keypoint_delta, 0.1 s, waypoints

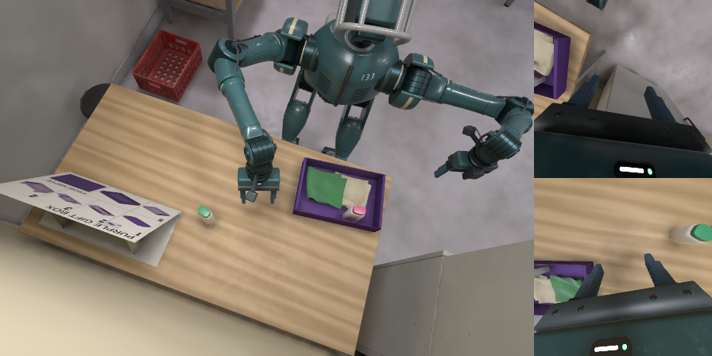R 23 890 262, 1 95 -30, -100 1 -1, 73. L 629 889 351, 0 100 -1, 100 0 -5, 80. Base. Camera 1883, 5 94 35, 100 -5 0

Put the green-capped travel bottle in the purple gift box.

R462508493481499480485498520 L500501501499500500499499500 B500500500
